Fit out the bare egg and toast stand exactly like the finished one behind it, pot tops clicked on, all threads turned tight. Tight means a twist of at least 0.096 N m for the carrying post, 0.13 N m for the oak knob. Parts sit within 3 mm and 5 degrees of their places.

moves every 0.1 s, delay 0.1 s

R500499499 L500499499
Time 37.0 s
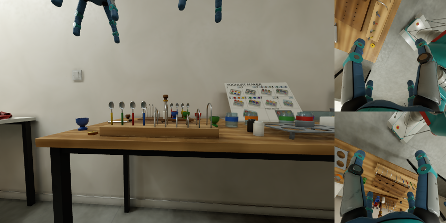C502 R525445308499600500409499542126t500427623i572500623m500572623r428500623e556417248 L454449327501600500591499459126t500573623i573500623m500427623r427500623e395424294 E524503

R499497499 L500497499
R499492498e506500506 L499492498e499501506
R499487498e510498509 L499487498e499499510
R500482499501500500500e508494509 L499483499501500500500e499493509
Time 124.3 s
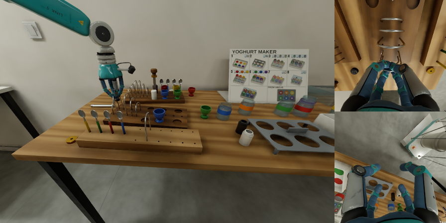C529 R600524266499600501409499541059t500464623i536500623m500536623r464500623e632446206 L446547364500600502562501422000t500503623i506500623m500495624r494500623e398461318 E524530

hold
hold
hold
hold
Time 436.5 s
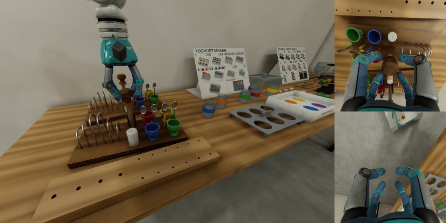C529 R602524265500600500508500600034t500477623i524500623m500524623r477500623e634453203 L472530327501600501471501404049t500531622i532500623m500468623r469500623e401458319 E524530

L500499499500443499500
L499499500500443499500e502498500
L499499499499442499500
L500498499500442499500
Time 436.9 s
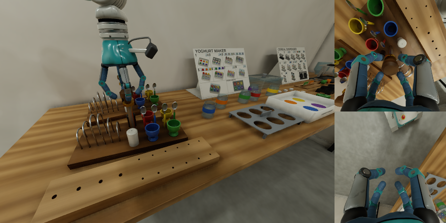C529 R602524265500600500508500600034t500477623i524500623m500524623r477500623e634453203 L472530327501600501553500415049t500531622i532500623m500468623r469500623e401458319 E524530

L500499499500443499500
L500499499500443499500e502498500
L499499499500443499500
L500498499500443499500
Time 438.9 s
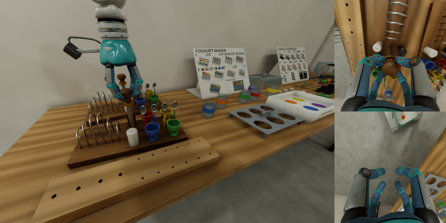C529 R602524265500600500508500600034t500477623i524500623m500524623r477500623e634453203 L472530326502600501404502530034t500523624i523500624m500476624r475500623e401456319 E524530

Lt500493497i490500496m500510496r509500496
Lt500491496i487500494m500512495r511500495
hold
L500498499i488500495
L500498499500502500500
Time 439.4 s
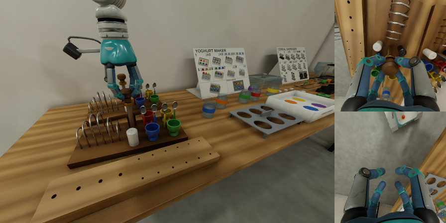C529 R602524265500600500508500600034t500477623i524500623m500524623r477500623e634453203 L472530327502600501404502527031t500522623i522500623m500478623r477500623e401456319 E524530

L500498499500513500500
L500498499500526500500
L500498499500541501500
L500498499501553501500e500498500
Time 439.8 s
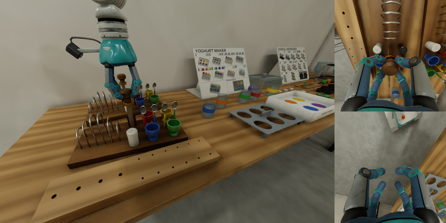C529 R602524265501600500508500600034t500477623i524500623m500524623r477500623e634453203 L472530326502600500414501552031t500522623i522500623m500478623r477500623e401456319 E524530

L500498499501558501500
L500498499500559501500t500491496i487500494m500513494r512500495
L500498499500559501500t500489495i485500493m500515493r514500494
L500498499500560500500t500488495i483500492m500516492r515500493
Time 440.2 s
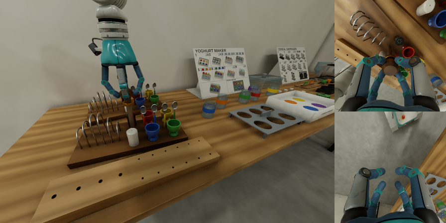C529 R602524265501600500508500600034t500477623i524500623m500524623r477500623e634453203 L472530327501600500483500599031t500522623i522500623m500478623r477500623e401456319 E524530

L500498499500560500500m501516493e500500500
L500498499501559501500
L500498499501559501500
L499498499500559501500
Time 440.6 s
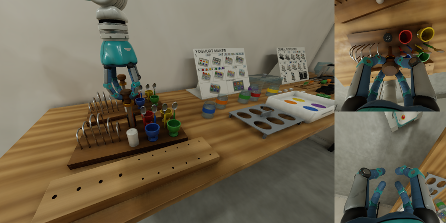C529 R602524265500600500508500600034t500477623i524500623m500524623r477500623e634453203 L472530327501600501566499575030t500522623i522500623m500478623r478500622e401457319 E524530

L499498499500559500500e499498499
L499498499500559500500
L499498499500560501500
L499498499501560501500
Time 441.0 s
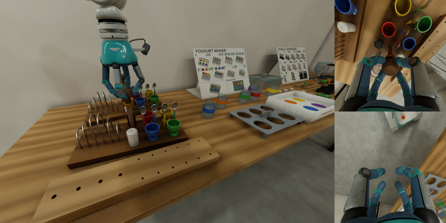C529 R602524265500600500508500600034t500477623i524500623m500524623r477500623e634453203 L472530327502600500600498497030t500522623i522500623m500478623r478500622e401457319 E524530

L499498499501559501500
L499498499500559501500e500499500
L499498499500559501500
L499498499500559500500
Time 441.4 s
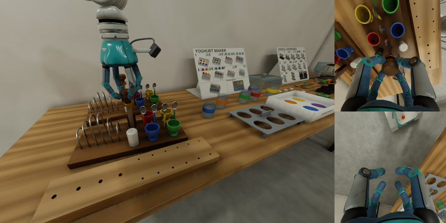C529 R602524265500600500508500600034t500477623i524500623m500524623r477500623e634453203 L472530327501600500561500421030t500522623i522500623m500478623r478500622e401458319 E524530

L499498499500559500500
L499498499501559501500e500499500
L499498499501560501500i483501493m501516493r514501494
L499498499500560501500i483501493m501516493r514501494
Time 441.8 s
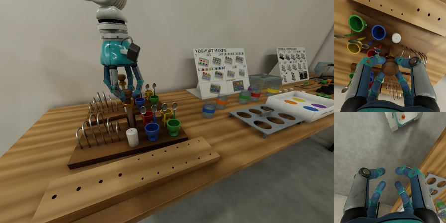C529 R602524265500600500508500600034t500477623i524500623m500524623r477500623e634453203 L472530326501600501477501403030t500522623i522500623m500478623r478500622e401459319 E524530

L499498500500559501500i483501493m501516493r514501494
L500498500501557500500i483501492m501516492r514501494e501500500
L500498499501547500500i483501492m501516492r514501494
L499498499500535500500i483501492m502516493r514501494
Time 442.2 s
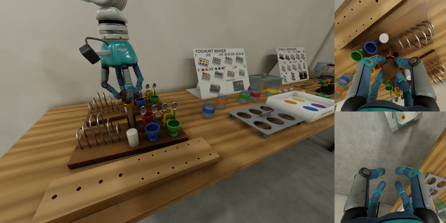C529 R602524265500600500508500600034t500477623i524500623m500524623r477500623e634453203 L472531327502600501412502453030t500521623i521500623m500478623r478500623e401459319 E524530

L500498500500519500500t500490496i486501494m502514494r512501495
Lt500492497i488501495m502511495r509501496
Li488501495m502511496r509501497
Li488501495m502511496r509501497
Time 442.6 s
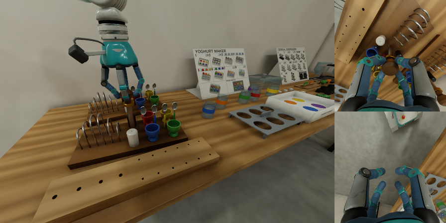C529 R602524265500600500508500600034t500477623i524500623m500524623r477500623e634453203 L472531327502600501403502475031t500522623i522500623m500478623r477500623e400460319 E524530

Lt500494498i491501497m501509497r507501498
Lt500498499i497500499m500503499r503500499
Lt500501500i501500500m500499500r499500500
Lt500502500i502500500m500498500r498500500
Lt500503500i503500500m500497500r497500500
L499499499t500504500i504500500m500496500r496500500
Lt500507500i508500500m500493500r494500500
Lr494500500
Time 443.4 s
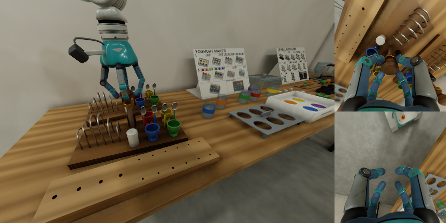C529 R602524265500600500508500600034t500477623i524500623m500524623r477500623e634453203 L472530327502600501403502475039t500526623i526500623m500474623r474500623e400459319 E524530

Li505500500
hold
hold
L500499499500499501500
L500499499500495501500
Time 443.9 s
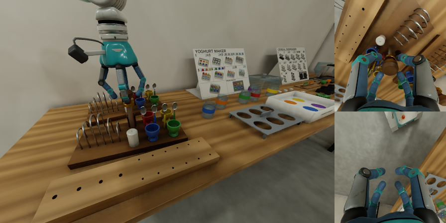C529 R602524265500600500508500600034t500477623i524500623m500524623r477500623e634453203 L472530327502600501403502475049t500531623i532500624m500469623r469500623e400459319 E524530

L500498500500485500500
L500498500500473499500
L500499499500460499500e499496499
L500499499500450499500
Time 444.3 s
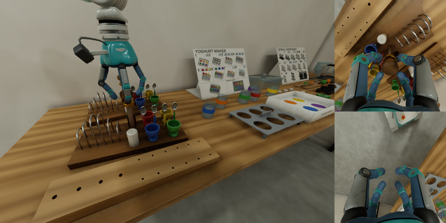C529 R602524265500600500508500600034t500477623i524500623m500524623r477500623e634453203 L472530327502600501415502447049t500531623i532500624m500469623r468500623e401459319 E524530

L500498499500445500500
L499498499500444499500
L499499499500444499500
L499499500500444499500e501498500
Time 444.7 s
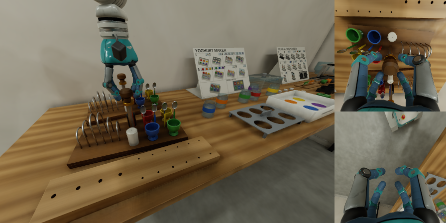C529 R602523265501600500508500600034t500477623i524500623m500524623r477500623e634453203 L472529326501600501470501405049t500531623i532500624m500469623r468500623e401458319 E524530

L500499500500444499500
L500499499500443499500
L500499499499443499500
L500498499500444499500e501498500
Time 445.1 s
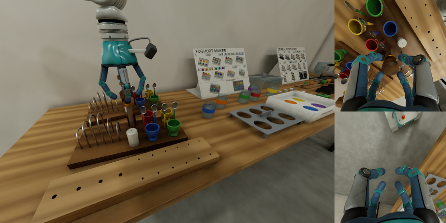C529 R602524265500600500508500600034t500477623i524500623m500524623r477500623e634453203 L472530327502600501551500414049t500531623i532500624m500469623r468500623e401458319 E524530

L500498499500444500500
L500498499500444500500
L499499500500444499500
L499499500500444499500e499496499
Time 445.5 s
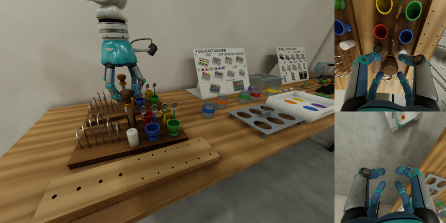C529 R602524265500600500508500600034t500477623i524500623m500524623r477500623e634453203 L472530326501600501598499481049t500531623i532500624m500469623r468500623e401458319 E524530

L499499499500444499500
L500499499500444499500t500499500i499500500m500501500
L500499499500444499500t500495499i493500498m500507498r506500498
L500498500500445500500t500496500i496500500m500504500r503500500
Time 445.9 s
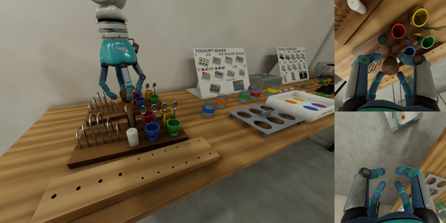C529 R602524265500600500508500600034t500477623i524500623m500524623r477500623e634453203 L472530327502600501580498560049t500531623i532500624m500469623r468500623e401457319 E524530

L500498499500452500500t500495500i495500500m500505500r504500500
L500499499500462499500t500496501i496500501m500503501r507500501e502498500
L499499499500473499500t500495500i495500500m500504500r504500500
L499498500500483500500t500495500i495500500m500505500r504500500
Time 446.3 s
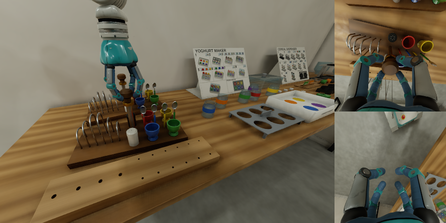C529 R602524265500600500508500600034t500477623i524500623m500524623r477500623e634453203 L472530326501600501522499598038t500526623i527500623m500474623r473500623e401457319 E524530

L500499499500491500500t500495500i495500500m500505500r505500500
L500499499t500495498i493500498m500507498r507500498
L500499499500500500500t500488494i483500492m500517492r517500492
Lt500485492i479500489m500521489r521500490
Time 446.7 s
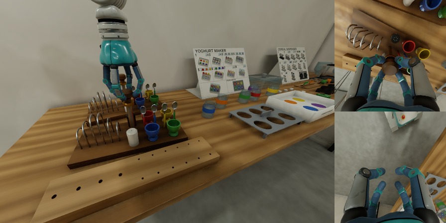C529 R602524265500600500508500600034t500477623i524500623m500524623r477500623e634453203 L472530327502600501505499600032t500522624i523500624m500477624r477500623e401457319 E524530

Lt500487494i482500491m500518491r518500492
Li482500491r517500492
L499498499500502500500t500487494i481500491m500518491r518500491
L500498499500513500500
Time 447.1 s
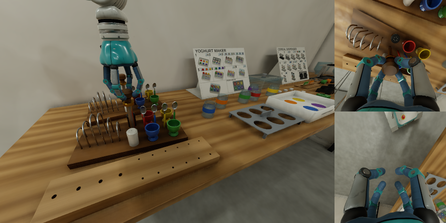C529 R602524265500600500508500600034t500477623i524500623m500524623r477500623e634453203 L472530327501600501506499600030t500521623i521500623m500478623r478500622e401457319 E524530

L500499499500526500500
L500499499500538500500
L499499499500547501500e500498500
L500499499500552501500
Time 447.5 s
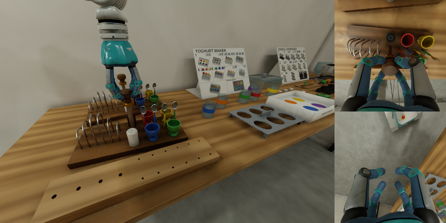C529 R602524265500600500508500600034t500477623i524500623m500524623r477500623e634453203 L472530327502600500548499588030t500521623i521500623m500478622r478500622e401457319 E524530

L500499499500553501500
L499499499500552500500i481500490m500519490
L499499499500552500500t500484492i478500488m500522488r521500489
L500499499501553500500t500482491i475500486m500524487r524500487e501500500
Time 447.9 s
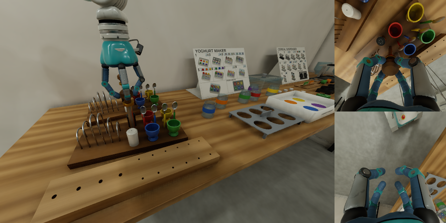C529 R602524265500600500508500600034t500477623i524500623m500524623r477500623e634453203 L472530327502600500596498529030t500521623i521500623m500478622r478500622e401458319 E524530

L500499499501553501500t500484492i478500488m500522489r521500489
L499499499500553501500t500486493i480500490m500519490r519500491
L499499499500552501500
L499499499500548500500t500485493i479500489m500521489r520500490
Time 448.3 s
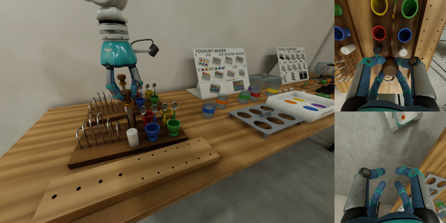C529 R602524265500600500508500600034t500477623i524500623m500524623r477500623e634453203 L472530327501600500588499452029t500521623i521500623m500478622r478500622e401458319 E524530

L499499499500543500500t500486493m500520490e501499500
L499499499500536501500
L500499499501530501500t500484492i478500488m500522488r521500489
L499498499501525500500t500486493i479500489m500521489r520500490
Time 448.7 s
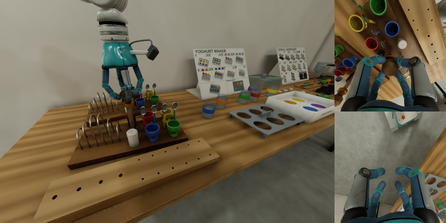C529 R602524265500600500508500600034t500477623i524500623m500524623r477500623e634453203 L472531326501600500545500411029t500521623i521500623m500478622r478500622e401459319 E524530

L499498499500520500500
L500499499500515500500t500485493
L500499499500511500500t500483492i476500487m501524487r523500488
Lt500481490i473500484m501527484r526500485
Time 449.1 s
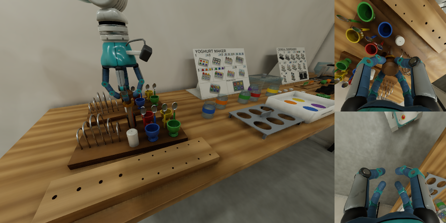C529 R602524265500600500508500600034t500477623i524500623m500524623r477500623e634453203 L472531326502600500519500402029t500521622i521500623m500478622r478500622e401459319 E524530

Lt500479488i470500481m501530481r529500482
Lm501529482r529500483
L499498499i471500482
Li470500481m501530481r529500482
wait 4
L500498499500507500500
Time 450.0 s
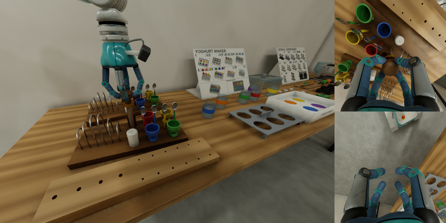C529 R602524265500600500508500600034t500477623i524500623m500524623r477500623e634453203 L472531326502600500517500401029t500521622i521500622m500478622r479500622e401459319 E524530

L500498499500514500500
L499498499501517500500
L499498499501517500500
L500498499500517501500t500479488i469500480m501531480r530500482
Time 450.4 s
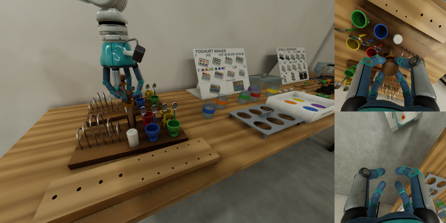C529 R602524265500600500508500600034t500477623i524500623m500524623r477500623e634453203 L472531326502600501498501400029t500521622i521500622m500478622r479500622e401459319 E524530

L500498499500516501500
L499498499500516500500e499496499
L499498499500516500500
L500498499500510500500
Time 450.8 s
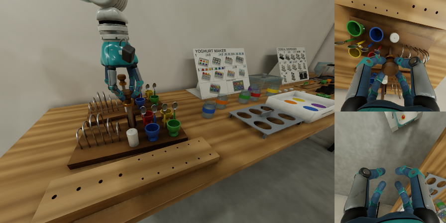C529 R602524265500600500508500600034t500477623i524500623m500524623r477500623e634453203 L472530326501600500474500403029t500521622i521500622m500478622r479500622e401458319 E524530

hold
hold
L500498499501501500500
hold
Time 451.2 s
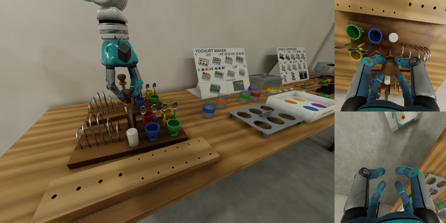C529 R602524265501600500508500600034t500477623i524500623m500524623r477500623e634453203 L472530326501600500469500405029t500521622i521500622m500478622r479500622e401458319 E524530

hold
Lt500489495i483500492m501517492r516500493
Lt500501500i499500500m500501500r501500500
Lt500502500i501500500m500499500r499500500
Lt500502500i502500500m500498500r498500500
L499499499t500503500i503500500m500497500r497500500
Lt500507500i508500500m500493500r493500500
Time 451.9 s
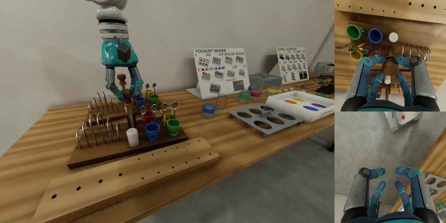C529 R602524265500600500508500600034t500477623i524500623m500524623r477500623e634453203 L472530326501600501468501405034t500523623i523500623m500476623r476500623e401458319 E524530

Li508500500m500493500r493500500
Lt500505500
hold
Lt500502500
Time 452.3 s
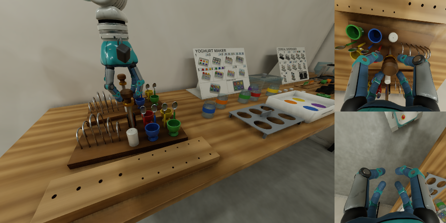C529 R602524265500600500508500600034t500477623i524500623m500524623r477500623e634453203 L472530326501600501468501405047t500530623i530500623m500470623r470500623e401458319 E524530

hold
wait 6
L499494499
L499488499500499500500
L499481499500495500500
